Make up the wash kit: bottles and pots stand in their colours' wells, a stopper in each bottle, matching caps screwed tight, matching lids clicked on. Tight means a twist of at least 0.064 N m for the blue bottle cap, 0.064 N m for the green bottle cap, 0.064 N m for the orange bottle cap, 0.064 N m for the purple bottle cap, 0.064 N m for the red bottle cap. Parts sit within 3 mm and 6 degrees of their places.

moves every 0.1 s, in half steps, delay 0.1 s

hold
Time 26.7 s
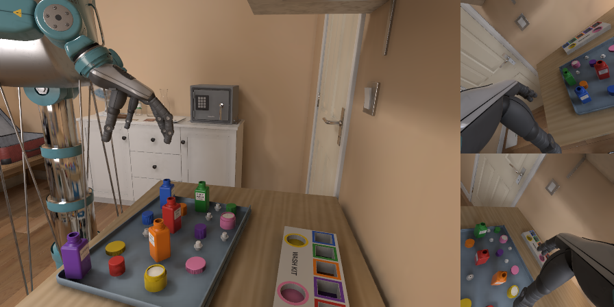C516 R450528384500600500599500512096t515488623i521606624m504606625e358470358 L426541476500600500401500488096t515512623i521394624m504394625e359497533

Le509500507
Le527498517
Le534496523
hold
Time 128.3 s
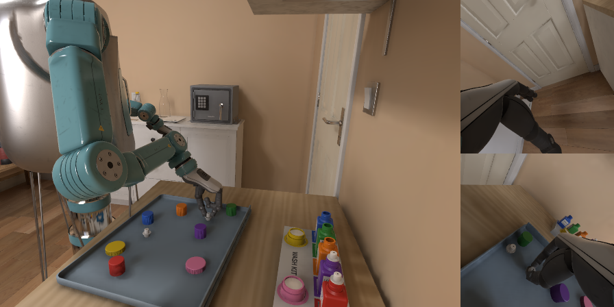C516 R483594430501600499597499476003t515532625i516556626m506544574e435541366 L426591571500600500407500462096t515512623i521394624m504394625e334522562

R528446477t502510497i502491497e527476474
R551442455t502511497i502490497m500500497
R572450437m500500497
R586460424m500500497
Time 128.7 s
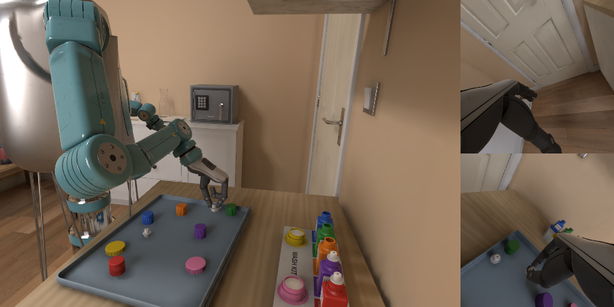C516 R490583424501600500597499476001t515534624i517556625m506544571e441534359 L426591571500600500407500462096t515512623i521394624m504394625e334522562

R592464418m500500497
R592466418
R594468417500498500500m500500497e530434457
R594470417e528436462
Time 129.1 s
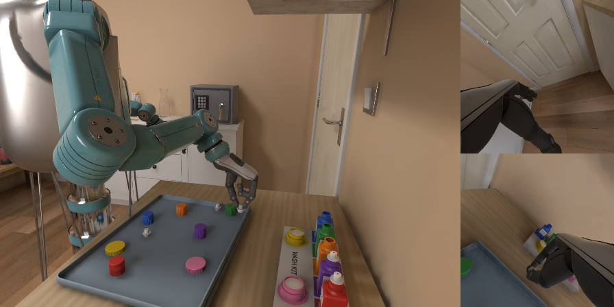C516 R510576407500600500597499477001t515534624i517556626m506544567e447521349 L426591571500600500407500462096t515512623i521394624m504394625e334522562

R594470417m500500497
R592468416
R592468416
R590472420m500501498
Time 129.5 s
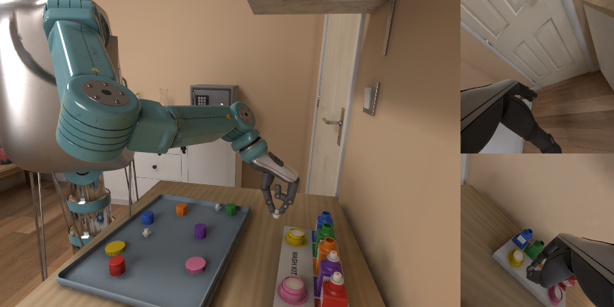C516 R530569389500600500597500477001t515534624i517556626m506544564e452511345 L426591571500600500407500462096t515512623i521394624m504394625e334522562

R583478426
R570488436
R548508458
R526524478
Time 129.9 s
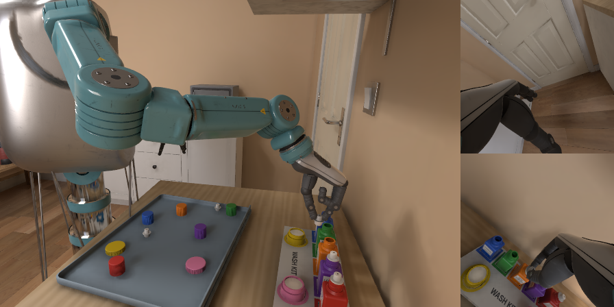C516 R546565375500600500597500477001t515534624i517556626m506545563e457510348 L426591571500600500407500462096t515512623i521394624m504394625e334522562

R509524491
R502512496
R498506500
R500504502
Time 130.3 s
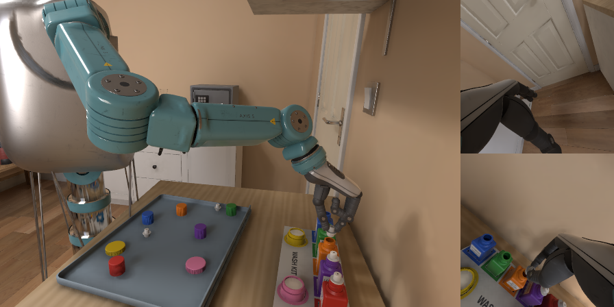C516 R549569373500600500597500477001t515534624i517556626m506545563e458512349 L426591571500600500407500462096t515512623i521394624m504394625e334522562

hold
Rt503510497
hold
hold
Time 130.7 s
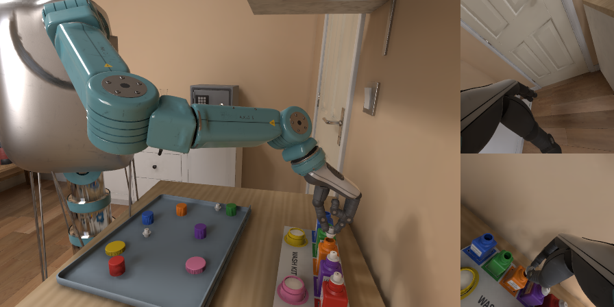C516 R549570373501600500597499477002t516534624i517556626m506545563e458512349 L426591571500600500407500462096t515512623i521394624m504394625e334522562

R500502498
R500504498
R500508498
R500510498
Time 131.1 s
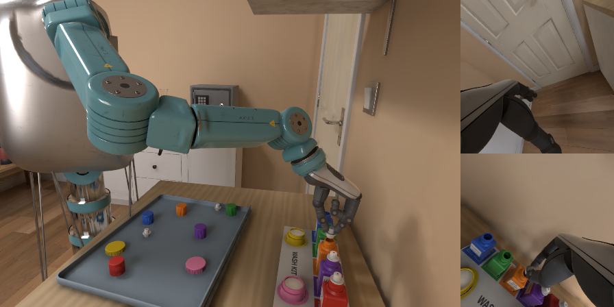C516 R549570373501600500597499477002t516534624i517556626m506545563e458512350 L426591571500600500407500462096t515512623i521394624m504394625e334522562

R500512500
R500512500
R500512500
R498514500
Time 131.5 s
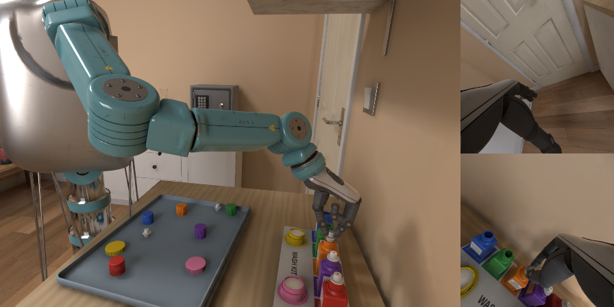C516 R549572373501600500597499477001t516534624i517556626m506545563e458513350 L426591571500600500407500462096t515512623i521394624m504394625e334522562

R498518500502500502500
R500520500
R498522500
R498524500
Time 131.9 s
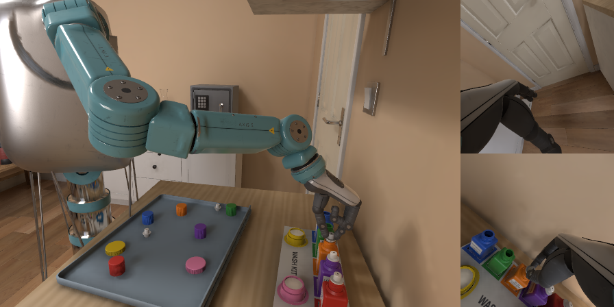C516 R549573372501600500597499477002t516534624i517555625m506545563e458514351 L426591571500600500407500462096t515512623i521394624m504394625e334522562

R498528500
R498530500
R496532502t500510497
hold
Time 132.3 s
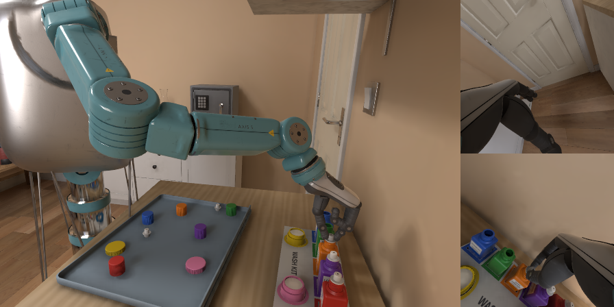C516 R549574372502600500597499477002t516533624i517554625m506545562e458514351 L426591571500600500407500462096t515512623i521394624m504394625e334522562

hold
R496526500t500506498i500495498
R496520500t500501500i500499500
R496514500t500499500i500501500
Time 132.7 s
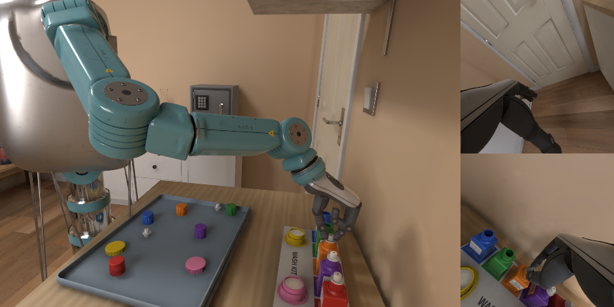C516 R549574373501600500597499477003t516532624i516554625m506545562e458514351 L426591571500600500407500462096t515512623i521394624m504394625e334522562

R494508499t500499500i500502500
R496502502t500498500i500503500
R496494502t501498500i500504500
R493476505t500492500i499513500m500500502
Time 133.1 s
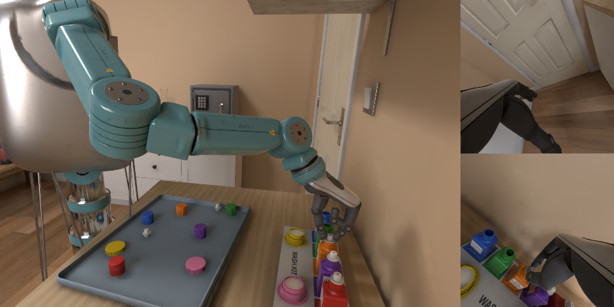C516 R549574373500600500597500477006t516530624i517557625m506545562e458514351 L426591571500600500407500462096t515512623i521394624m504394625e334522562

R487460515500498500500t500494500i499513500m500499507
R464468543500496500500t499497500i499509500m500499505
R441488573500494500500i499503501m500499508e483492484
R425504591500492500500
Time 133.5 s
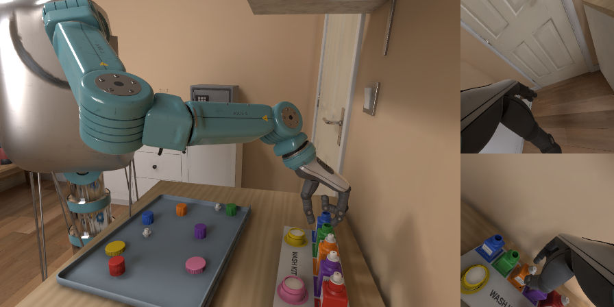C516 R541568381500600500598500480017t515524624i515569625m507544569e455511347 L426591571500600500407500462096t515512623i521394624m504394625e334522562

R418512599500490500500t500501500m500500505
R416516602500490502500i500499500
R416514604500490502500
R418514605500488500500
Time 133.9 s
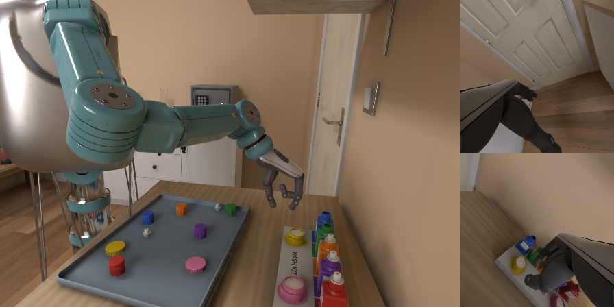C516 R523571402500600500599500487016t515525624i515569626m507543574e452517349 L426591571500600500407500462096t515512623i521394624m504394625e334522562

R418514603500488500500
R416516602500488502500e494552544
R416516602502490502500e495554552
R418518603502490500500e490556559
